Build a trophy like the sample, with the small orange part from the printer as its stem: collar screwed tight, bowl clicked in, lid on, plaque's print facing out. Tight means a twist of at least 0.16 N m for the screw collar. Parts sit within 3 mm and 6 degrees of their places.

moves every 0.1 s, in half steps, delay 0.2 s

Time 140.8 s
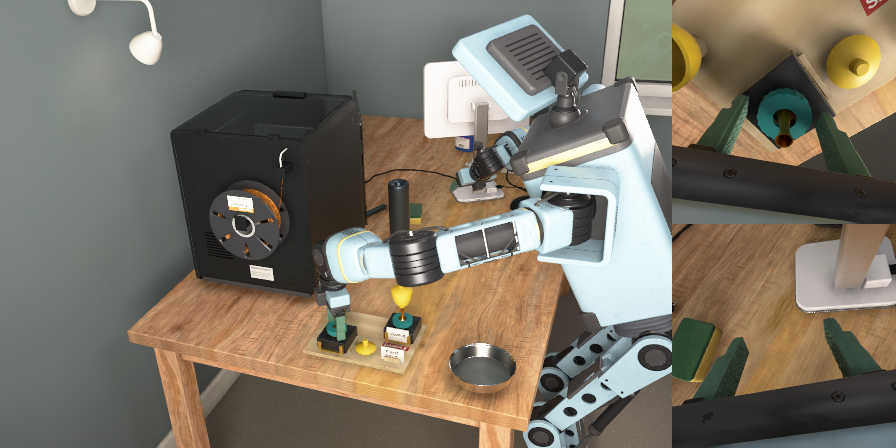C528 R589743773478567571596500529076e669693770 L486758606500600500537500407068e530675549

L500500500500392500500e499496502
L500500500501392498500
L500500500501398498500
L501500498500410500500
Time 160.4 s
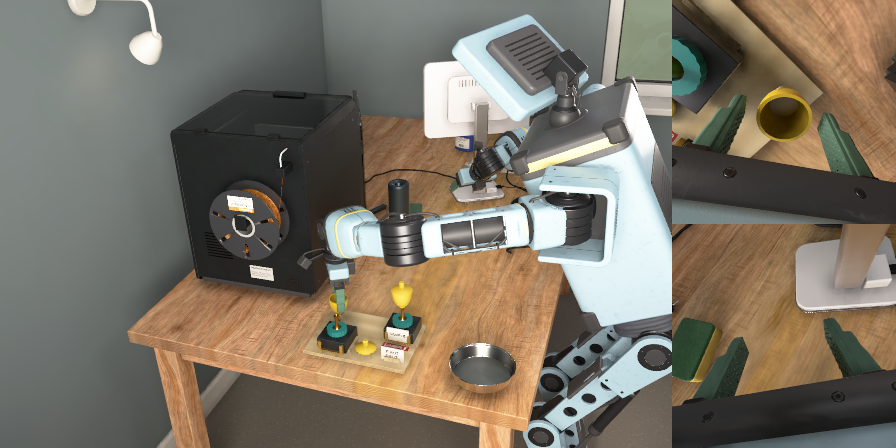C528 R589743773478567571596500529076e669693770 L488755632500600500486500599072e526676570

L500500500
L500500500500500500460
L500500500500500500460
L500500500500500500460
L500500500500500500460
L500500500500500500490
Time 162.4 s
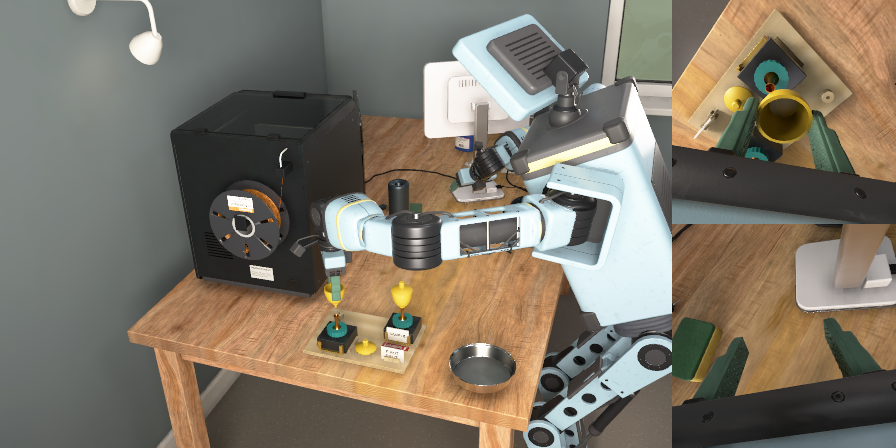C528 R589743773478567571596500529076e669693770 L486733609500600501486499599049e530664547

L500500500
hold
L498500499
L498504499
L500510500
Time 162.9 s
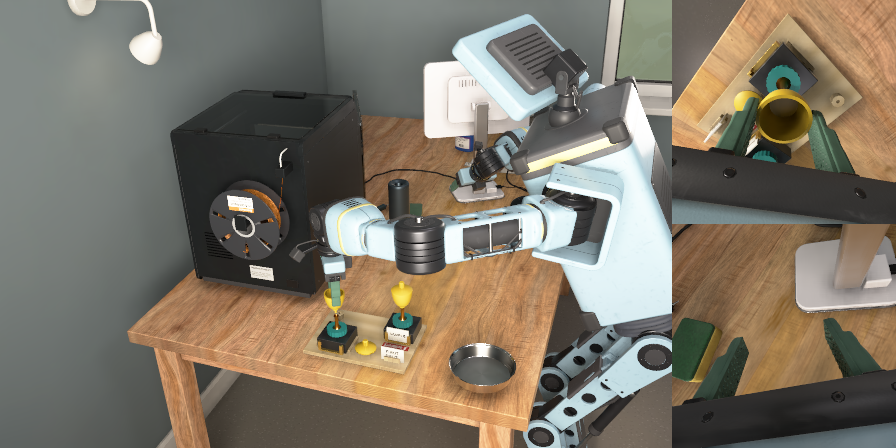C528 R589743773478567571596500529076e669693770 L486734606500600500486500599049e531665545

L500514500
L500516500
L500516500
L500516500
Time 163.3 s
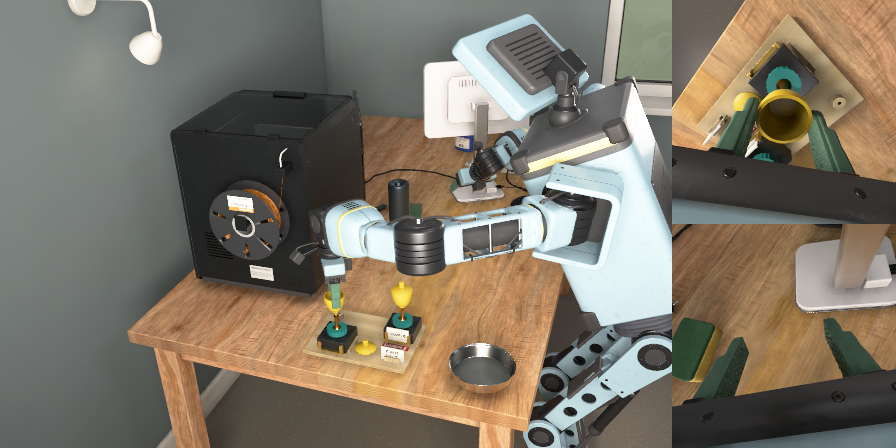C528 R589743773478567571596500529076e669693770 L486736606500600500486500599049e531666545

L500514500
L500510500
hold
hold
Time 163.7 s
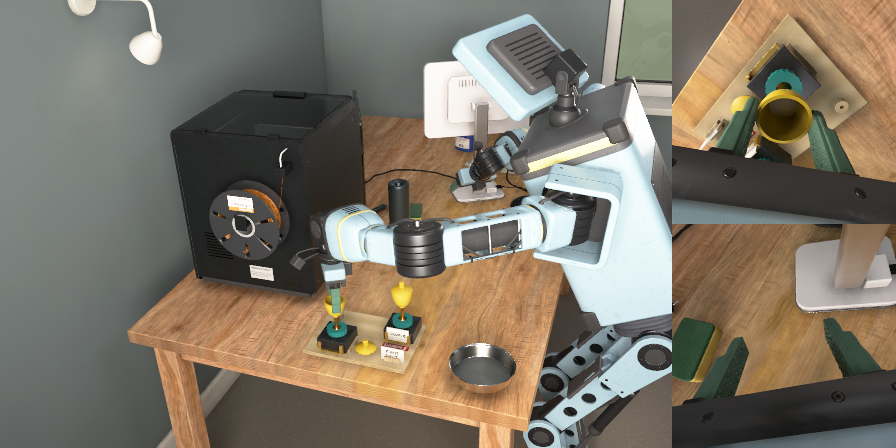C528 R589743773478567571596500529076e669693770 L486739606500600501486499599049e531667546

L500500500
L500494500
hold
hold
hold
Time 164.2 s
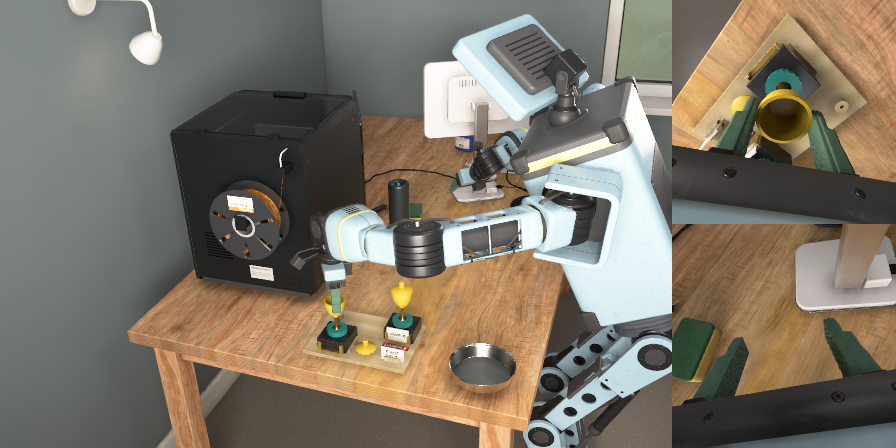C528 R589743773478567571596500529076e669693770 L486739606500600501486499599049e531667545

L498498499500500500514
L498498499500500500513
hold
hold
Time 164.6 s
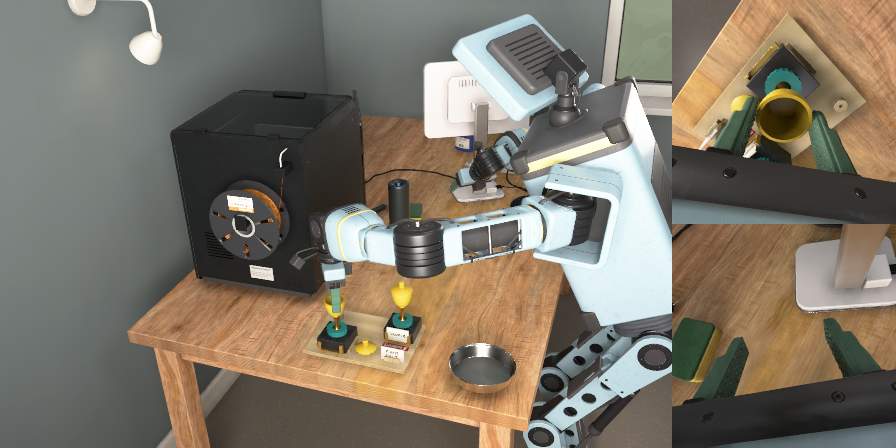C528 R589743773478567571596500529076e669693770 L486739606500600501486499599059e531667545

L502494501
L500484500
L509470494500510500500
L529458484497530500500e514476471
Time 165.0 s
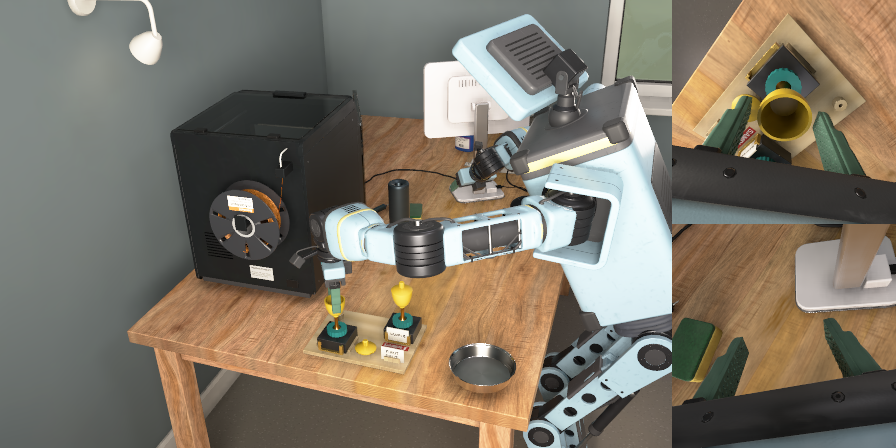C528 R589743773478567571596500529076e669693770 L486738606500600501486499599062e531667545

L549474474499544502500e522482454
L566518465500548500500e528502446
L565558463498546499500
L548580473498538499500
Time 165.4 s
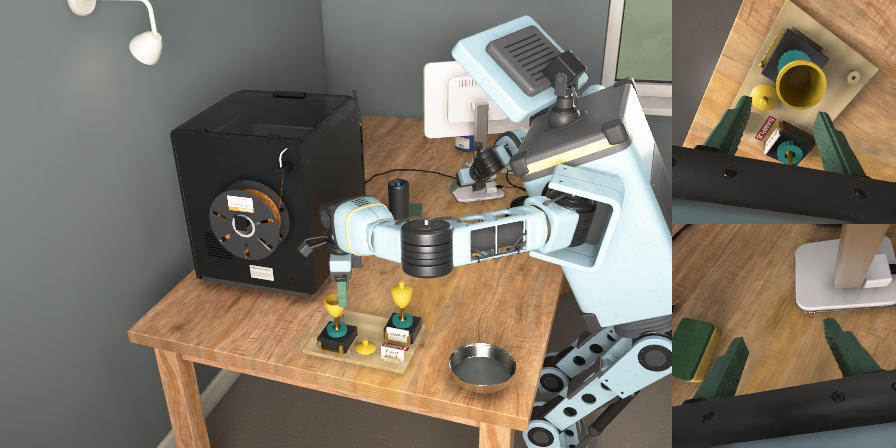C528 R590744773478567571596500529076e669693770 L494732602499600501511500599062e534663539

L530582483498528499500
L513556492500518500500
L505534496500510500500
hold
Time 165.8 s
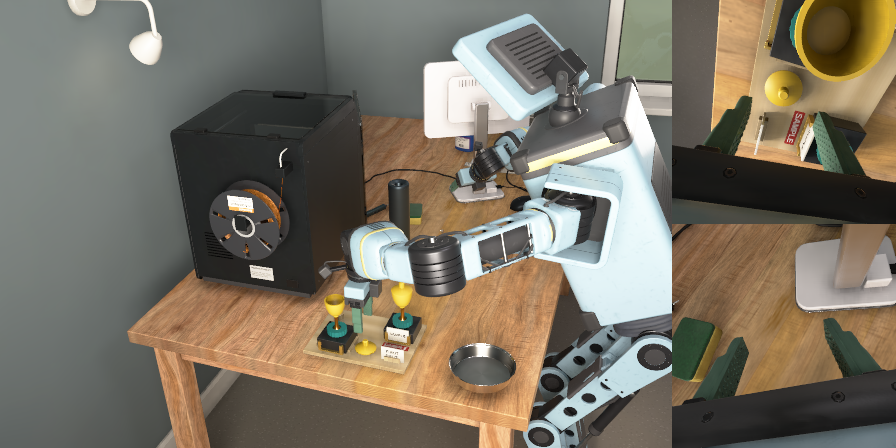C528 R589743773478567571596500529076e669693770 L503748596500600500536500593062e538669532

hold
hold
hold
L500512503500500500472
L500526503
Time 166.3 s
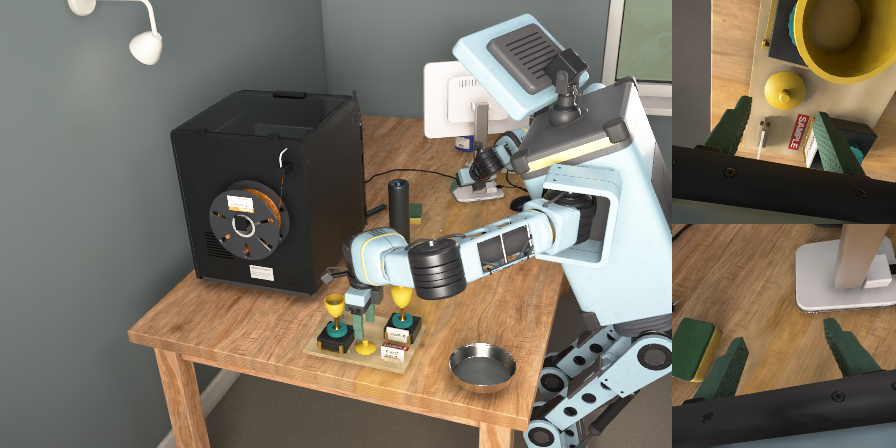C528 R589743773478567571596500529076e669693770 L503751596500600500539500592062e538670532

L500540500
L498546499
L499538502
L500524503
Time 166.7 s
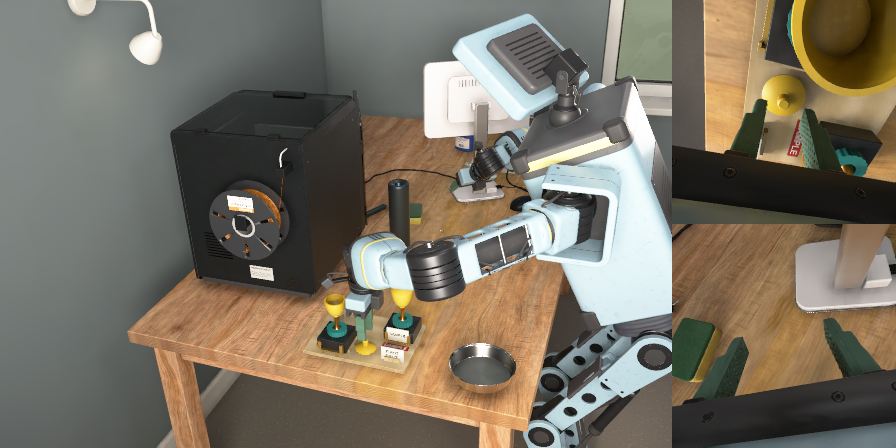C528 R589743773478567571596500529076e669693770 L503756596500600500539500592034e537673533

L500512500
hold
hold
hold
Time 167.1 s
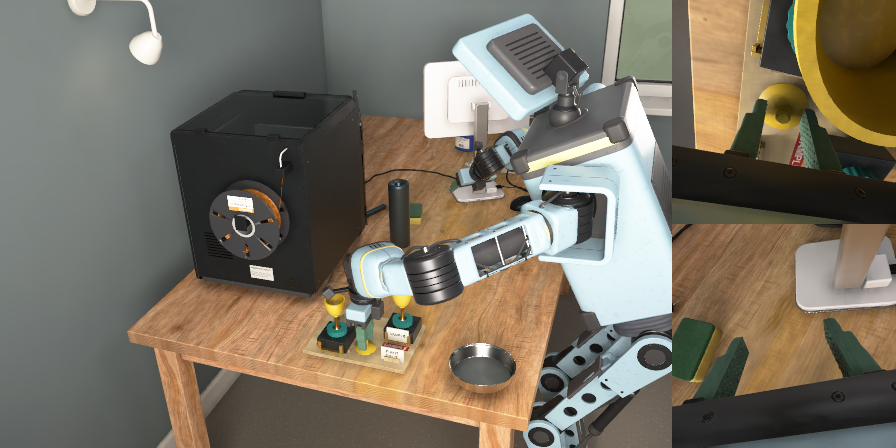C528 R589743773478567571596500529076e669693770 L503762596500600500539500592034e536675535

L500500500500502500466
hold
hold
hold
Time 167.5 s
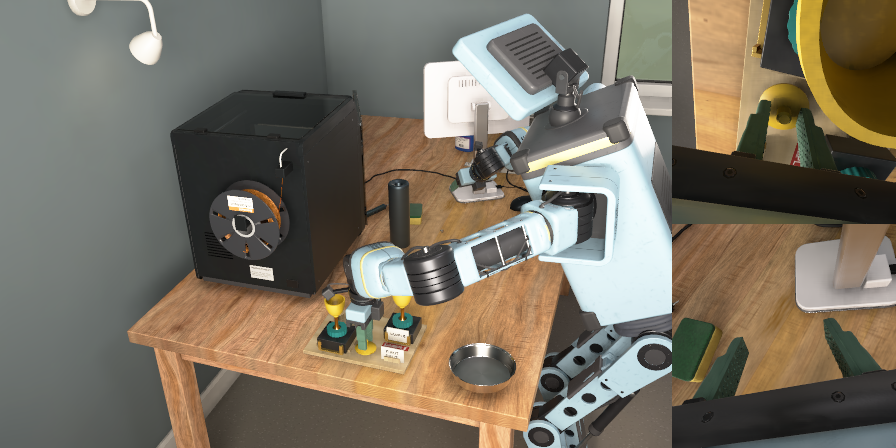C528 R589743773478567571596500529076e669693770 L503762596500600500540500592020e536675534

L500498500
L500490500
L500476500
L500452500e502476494
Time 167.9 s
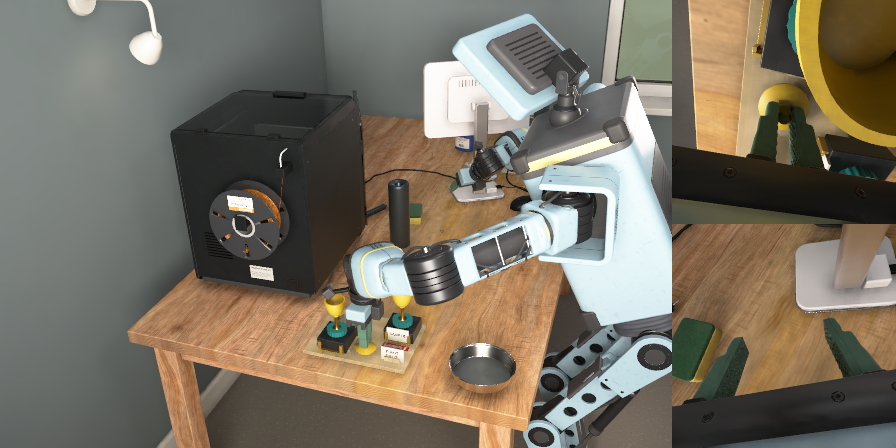C528 R589743773478567571596500529076e669693770 L503762596500600500540500592012e536675534

L499430502e504468491
L496416502e507468488
L492406504e505464494
L487406508
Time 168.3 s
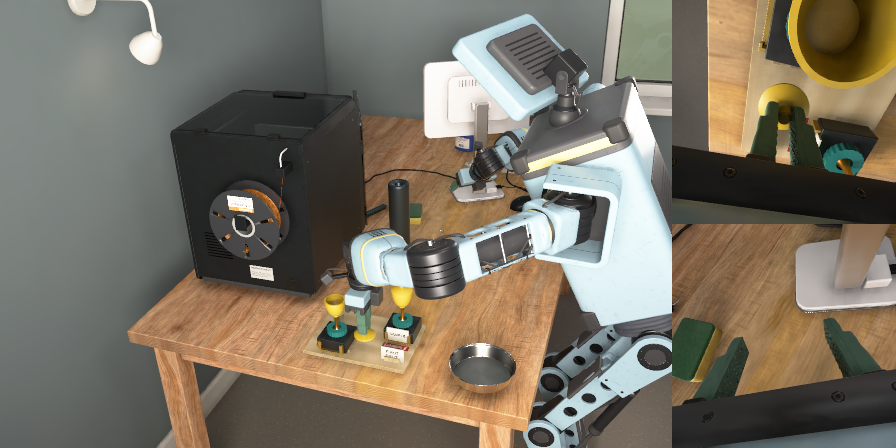C528 R589743773478567571596500529076e669693770 L503749596500600500540500592013e537671532

L479404512
L467416518
L454428525
L445470531
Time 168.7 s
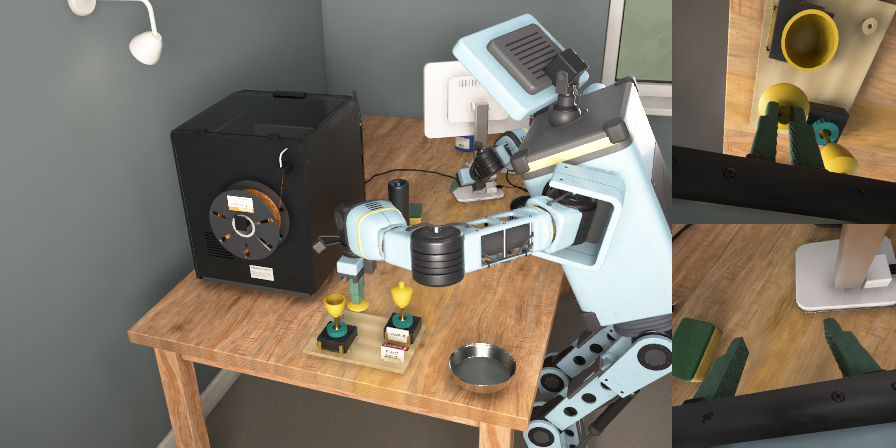C528 R589743773478567571596500529076e669693770 L500731598500600500540500592013e538663532

L441508533
L458528523
L479526512
L492516504
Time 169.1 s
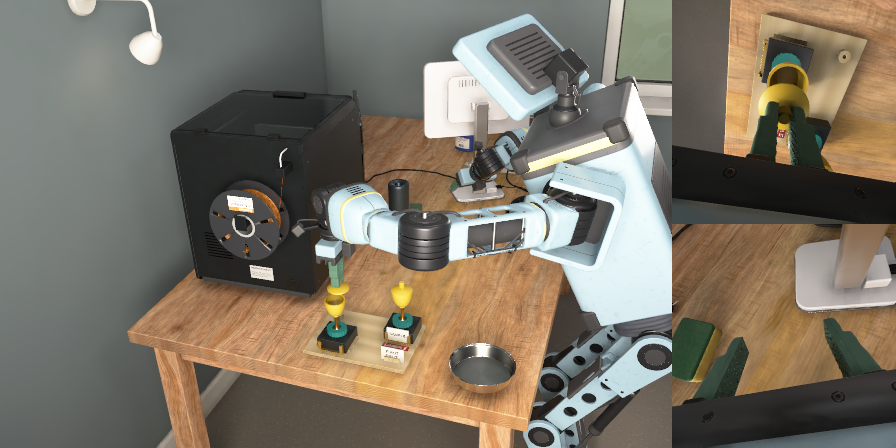C528 R589743773478567571596500529076e669693770 L488724605501600500540500592013e533661542

Le500498500
hold
hold
L498502499
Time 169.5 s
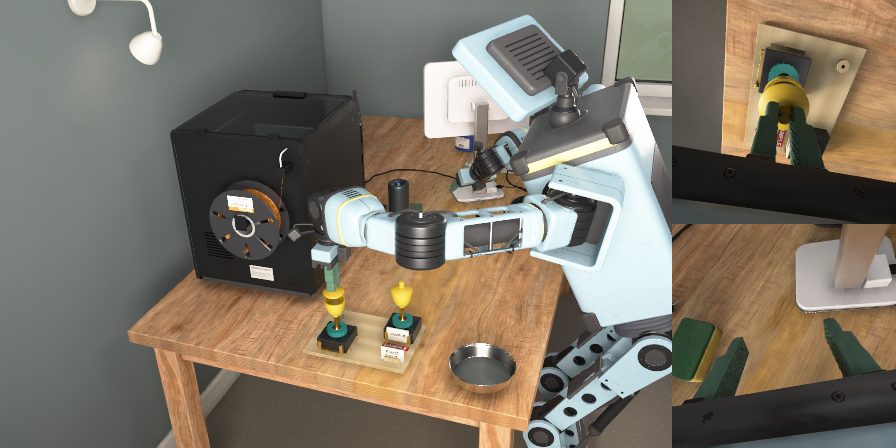C528 R590744773478567571596500529076e669693770 L486727606500600500540500592013e531662545

L500510500
L500514500
L500516500
L500516500
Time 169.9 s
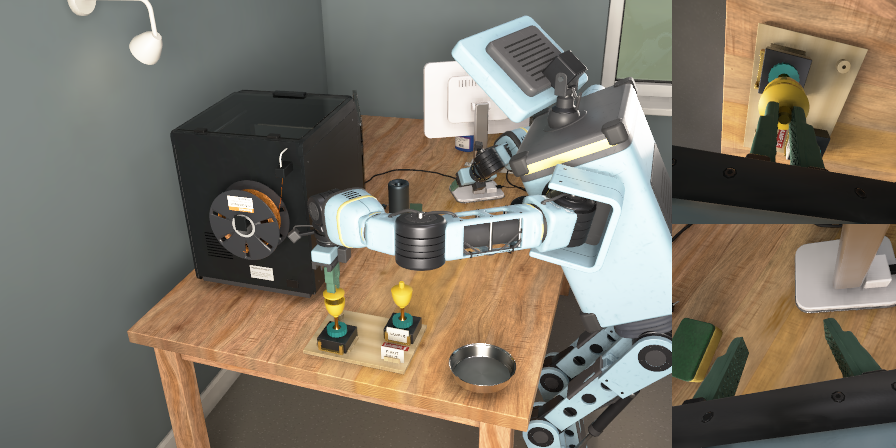C528 R589743773478567571596500529076e669693770 L486728606500600500540500592013e531662545

L500516500
L500512500
L500508500
hold
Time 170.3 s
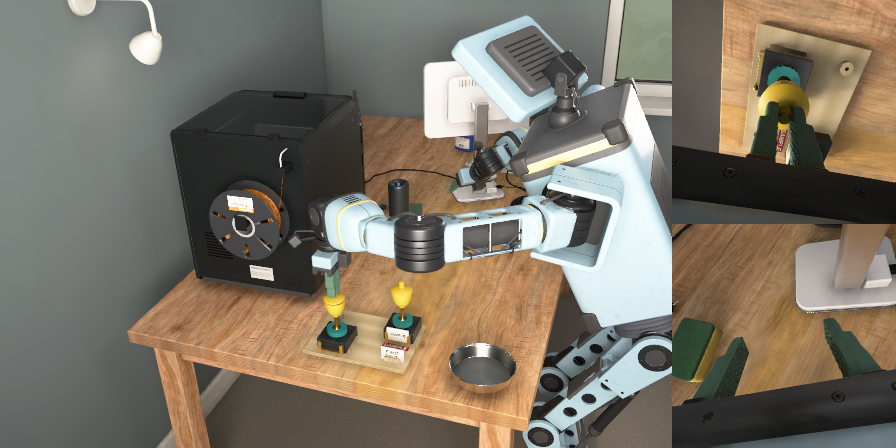C528 R589743773478567571596500529076e669693770 L486732606500600500540500592013e531664545

hold
L500502500500500500540
L500502500501500498540
L500500500501500498540
L500498500500498500540
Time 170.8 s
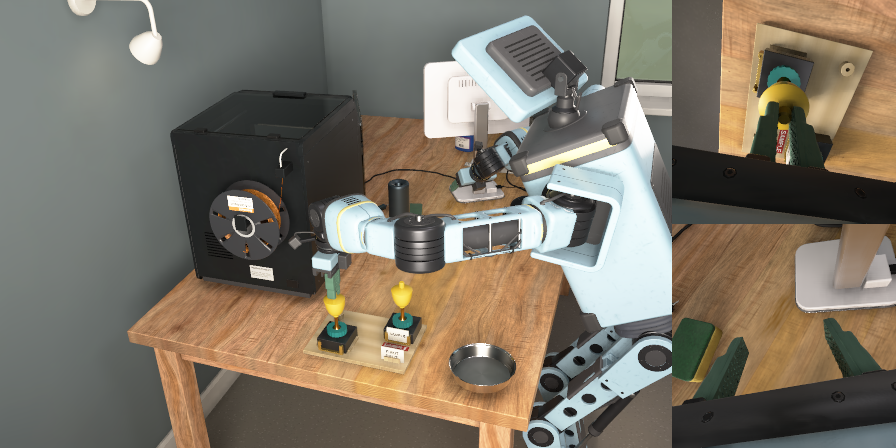C528 R589743773478567571596500529076e669693770 L486732606500600500540500592013e531664545

L500500500499498502534
L500500500500500500500
hold
hold
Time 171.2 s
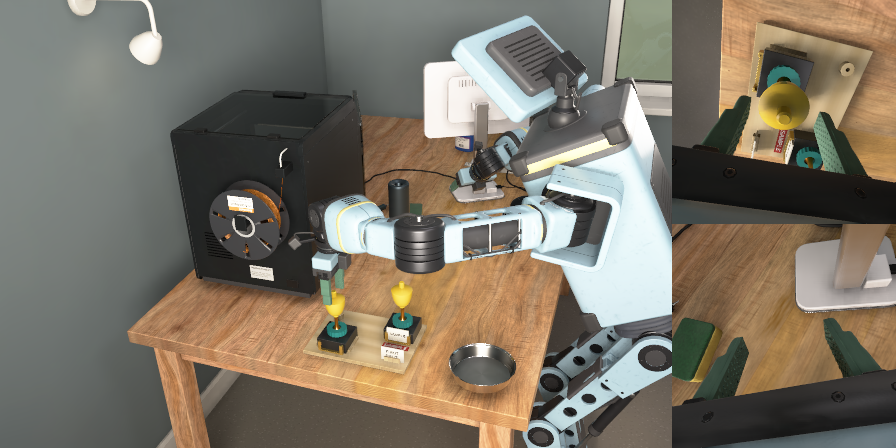C528 R589743773478567571596500529076e669693770 L486733606500600500539500592071e531664545

L500498500
L500490500
L501480498503496500500
L511480496511472496500
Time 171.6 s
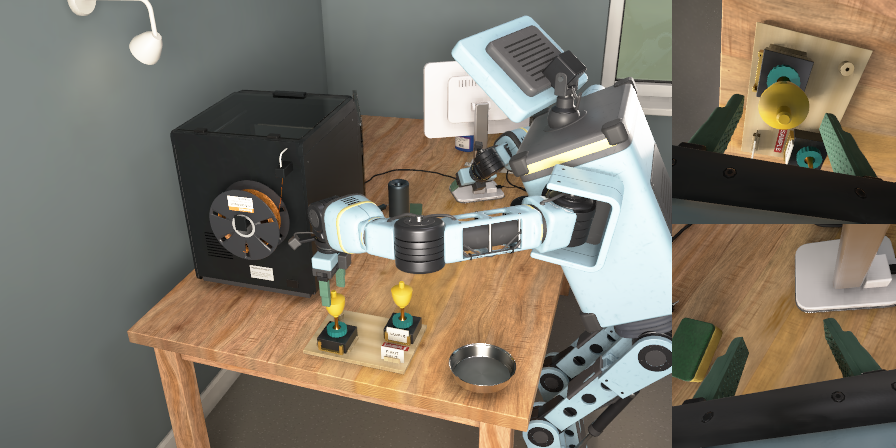C528 R589743773478567571596500529076e669693770 L486732606500600500539500592076e531664545

L521486488520446487500e520496460
L540500473526430479500
L557514457529422474500
L572532444527422470500
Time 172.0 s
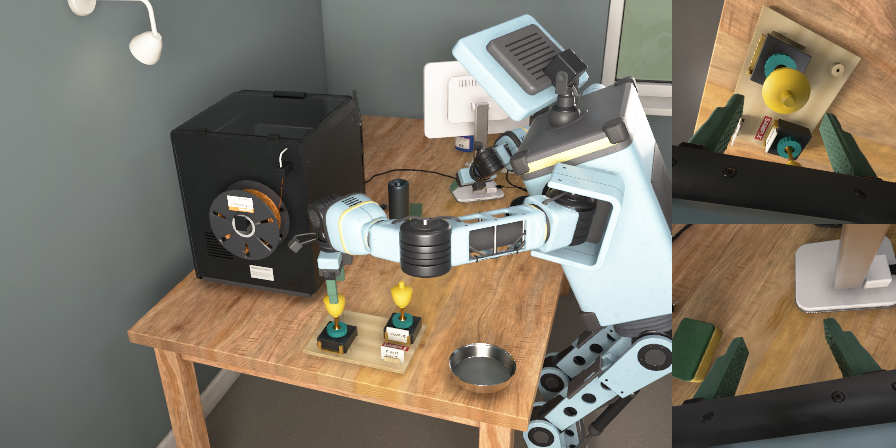C528 R589743773478567571596500529076e669693770 L489728604505599511511488599076e533664540

L577536440525426466500
L579548441523428460500
L573552445521430456500
L561556455519432452500
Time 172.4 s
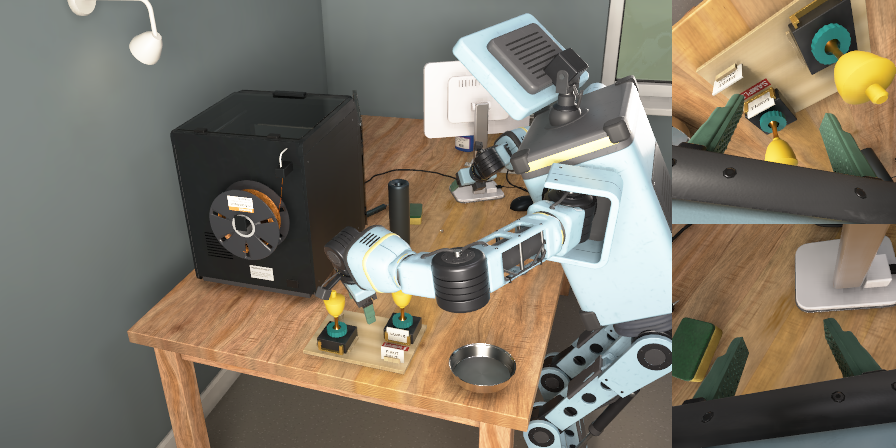C528 R589743773478567571596500529076e669692770 L505735592515592536451475584076e546669520

L545554466517440450500
L526542482513454460500
L510526493508470473500
hold
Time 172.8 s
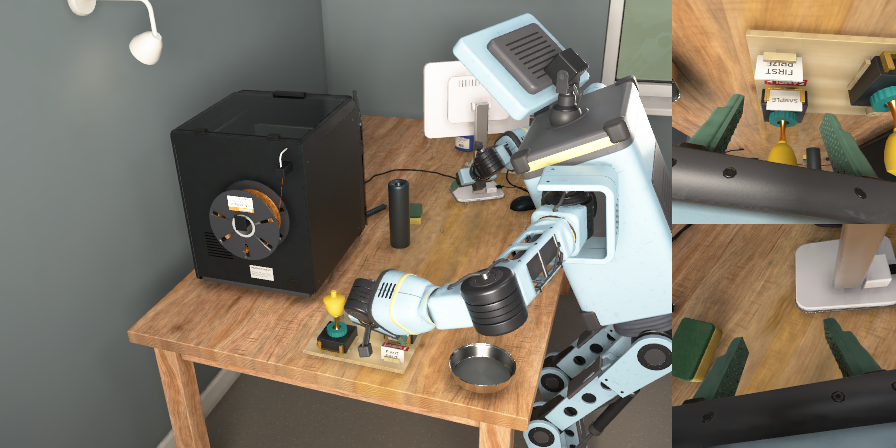C528 R589743773478567571596500529076e669692770 L517747583523580556412493546076e559673508

L500504500500498497500
L500500500500500500500
hold
L502502501
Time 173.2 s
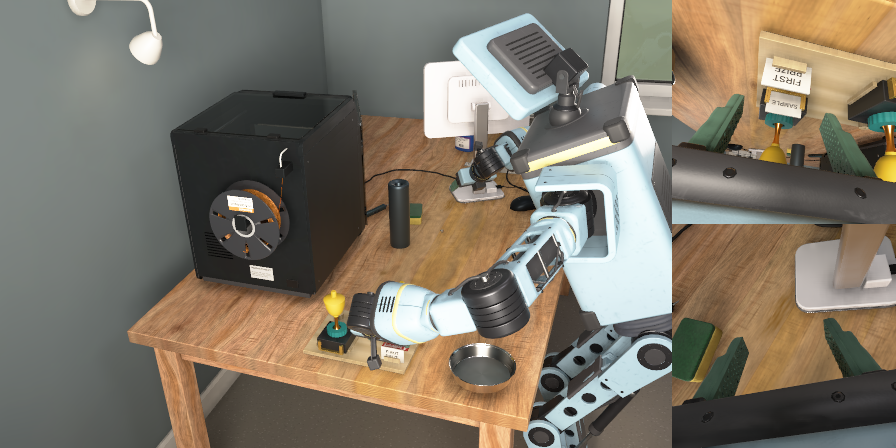C528 R589743773478567571596500529076e669692770 L518749582525577559408500538076e560674508

L504510508
L506520515
L506532515
L504542511
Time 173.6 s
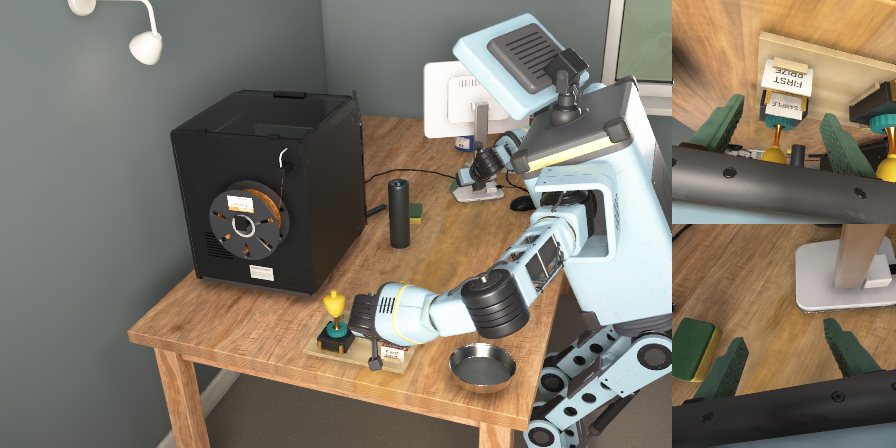C528 R589743773478567571596500529076e669692770 L518751584524576560408500538076e559675508

L502538507
L500526503e490502507
L500512500e491496506
Le496496502
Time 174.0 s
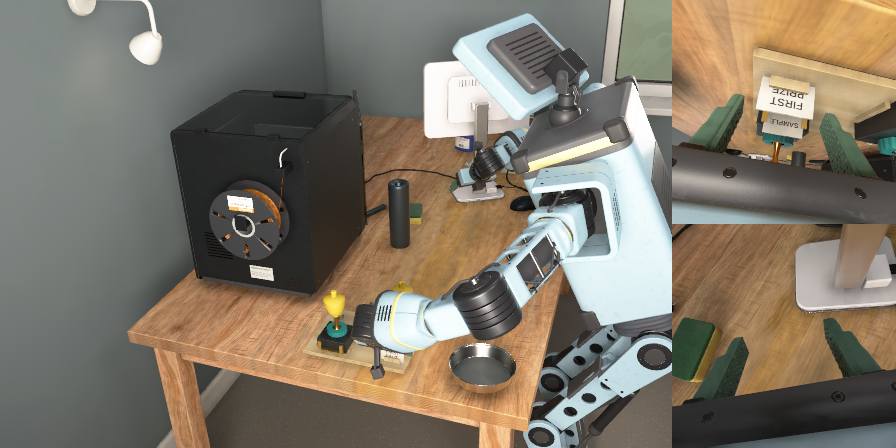C528 R589743773478567571596500529076e669692770 L519758586525576560408500538076e557677510

hold
hold
L500500500500500500460
L500500500500500500460
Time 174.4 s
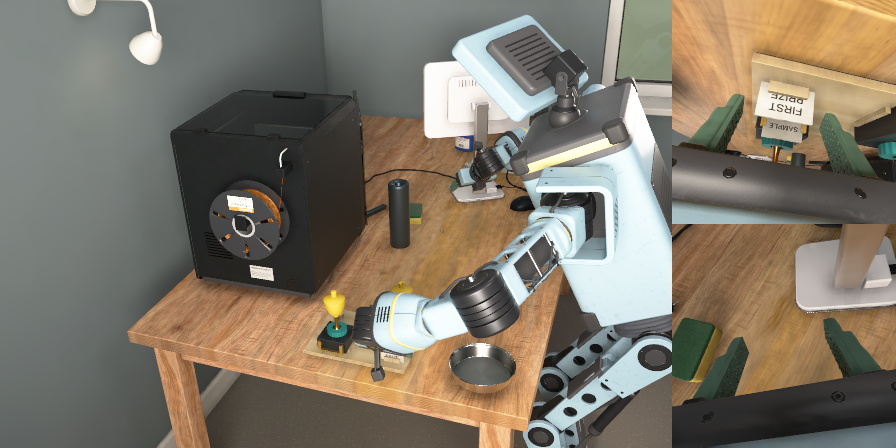C528 R589743773478567571596500529076e669693770 L519759586524576560408500538076e556676511

L500500500500500500460
L500500500500500500460
L500498500500500500490
L500480500500500500490
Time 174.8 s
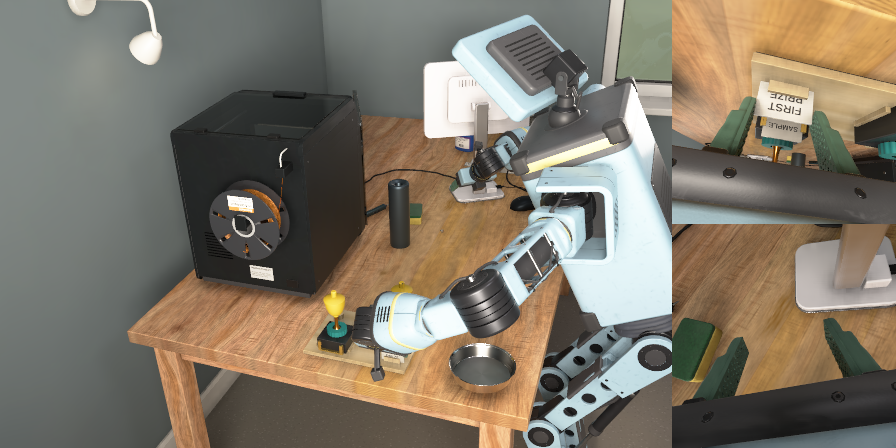C528 R589743773478567571596500529076e669693770 L519759586524576560408500538055e556676511

L497462498500500500490
L486462492
L469470492
L440474497500502497500
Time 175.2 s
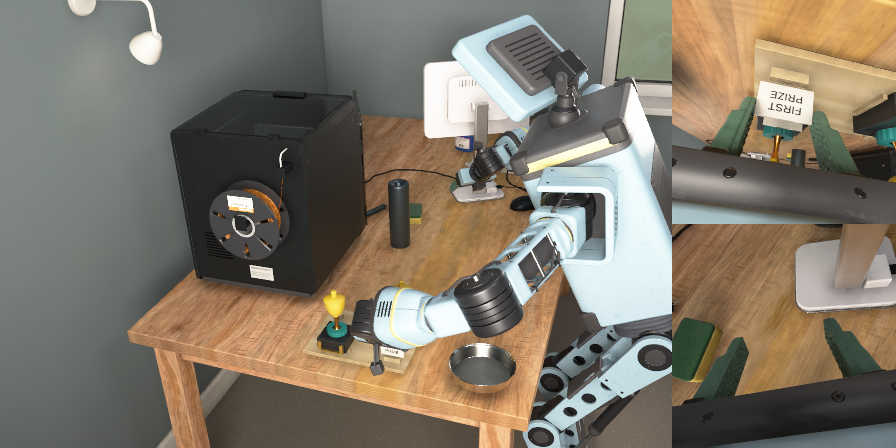C528 R589743773478567571596500529076e669693770 L519754585524577560408500538055e557675510

L414476508
L403482520500502497500
L402488527498502496500
L405494534498502496500
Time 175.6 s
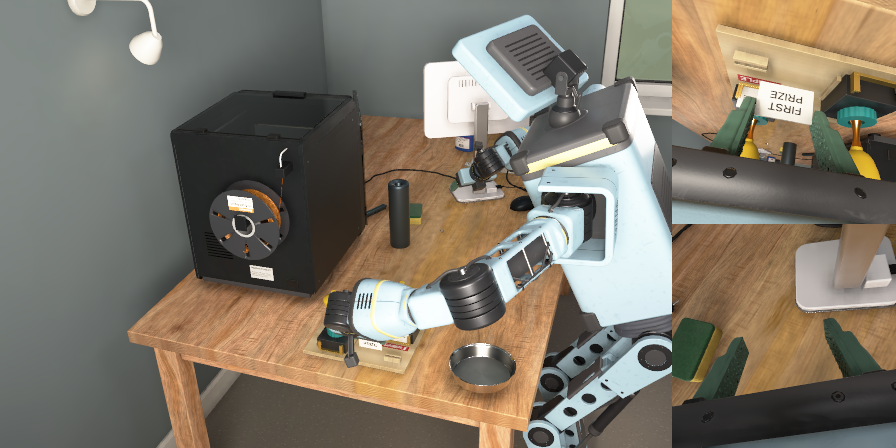C528 R589743773478567571596500529076e669693770 L504748586526576559408501539055e551675515

L413502540498500496500
L439510539496500495500
L468516533496502495500
L488512519
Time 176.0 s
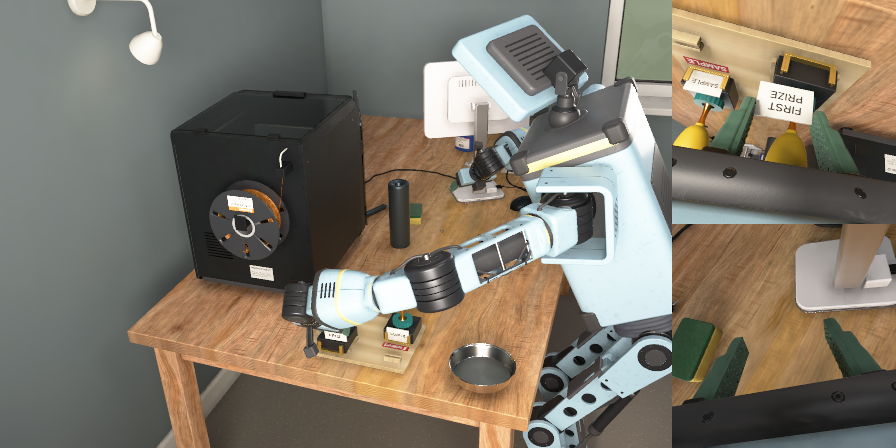C528 R589743773478567571596500529076e669693770 L484748594530576558409505540055e537679534

hold
hold
hold
L501506498500498500500
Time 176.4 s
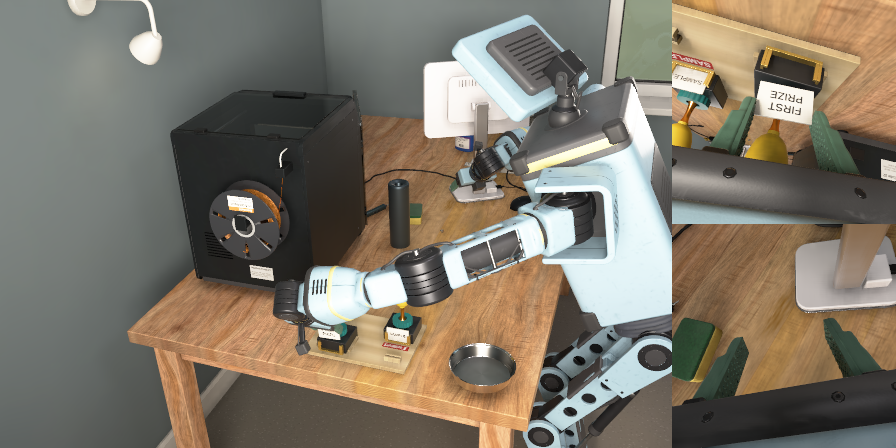C528 R589743773478567571596500529076e669693770 L482750597532576557409508541055e533681543

L501512498
L501512498
L500508500
L500504503e500492503
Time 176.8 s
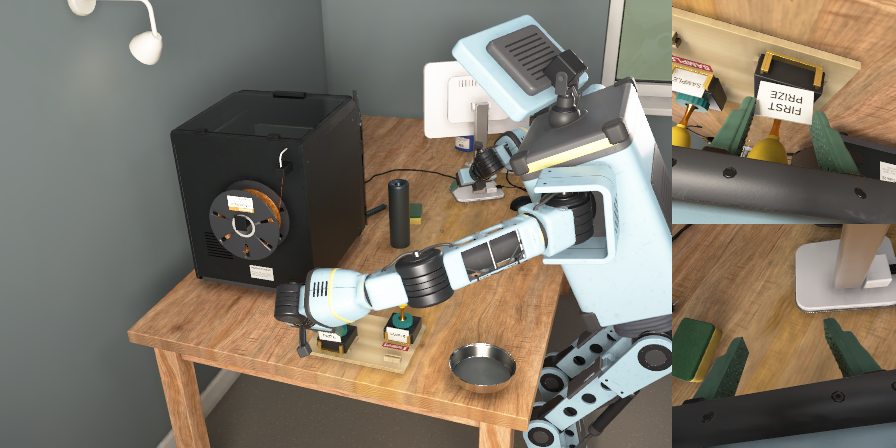C528 R589743773478567571596500529076e669693770 L482751597531576557409508540055e533682543

L502504504e502492501
L502504504
L502508501
L499506502
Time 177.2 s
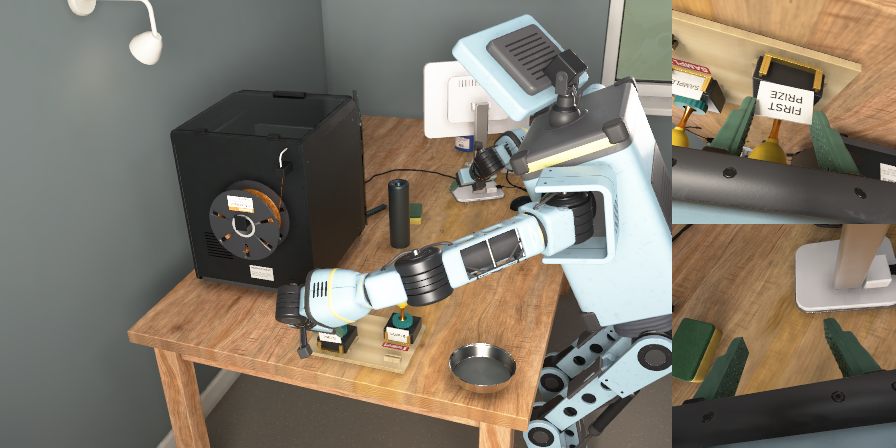C528 R589743773478567571596500529076e669693770 L482752598531576557409507540055e533681543

L496504502
L497506500500500503500
L500508500501500506500
L500506500
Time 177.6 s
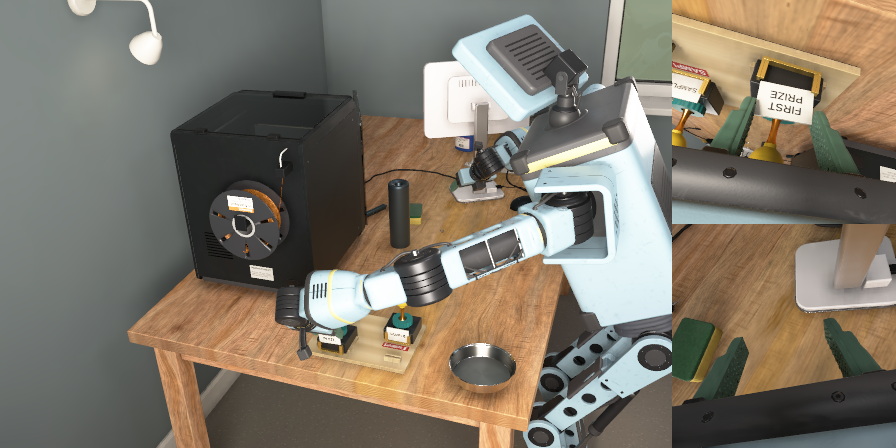C528 R589743773478567571596500529076e669693770 L482753598531576557409508540055e532682544

L500502500502500501500
hold
hold
L501504498502498504500
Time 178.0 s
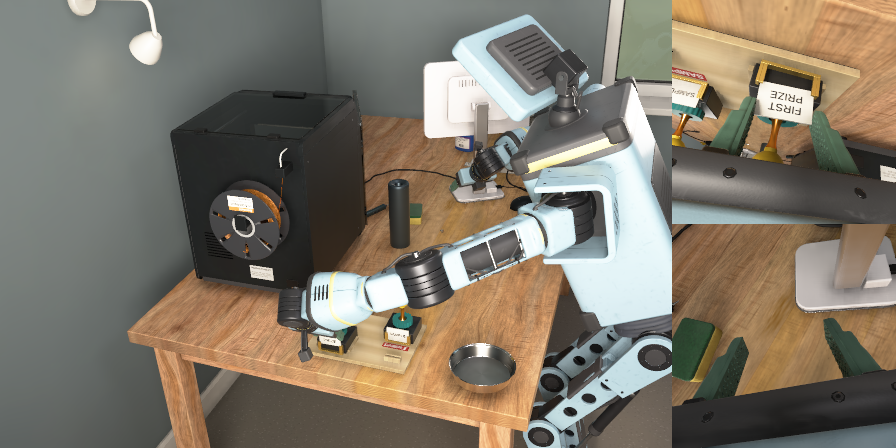C528 R589743773478567571596500529076e669693770 L482754598530576558409505540055e533682543

L502508497503500510500
L503514500504500508500
L501518498
L500518500
